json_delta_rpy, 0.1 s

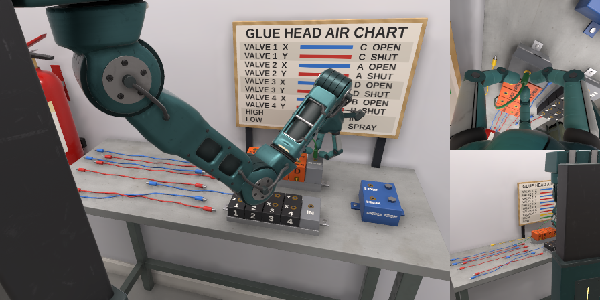R 554 -151 100, 8 15 -99, -98 -16 -11, 20, tips 0 -18 136, 16 9 136, -16 9 136. Base. Camera -194 -362 534, 72 50 -48, 54 -84 -5

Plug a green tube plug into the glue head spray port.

{"arm": {"grip": 0.08}}
